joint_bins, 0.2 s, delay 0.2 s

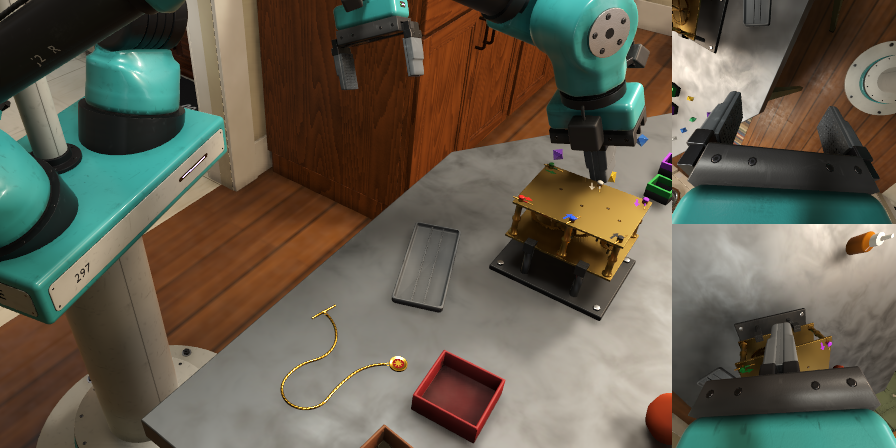R joints -29 61 66 -29 47 145, 786 101 116, 33 11 -94, 93 -20 31, 0. L joints -13 13 135 3 10 94, 470 173 141, 36 -41 -84, -92 -4 -38, 94. Camera 737 -627 564, -30 71 -64, 92 39 1

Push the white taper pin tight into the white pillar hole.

125 127 126 133 131 119 0 128 128 128 128 128 128 255
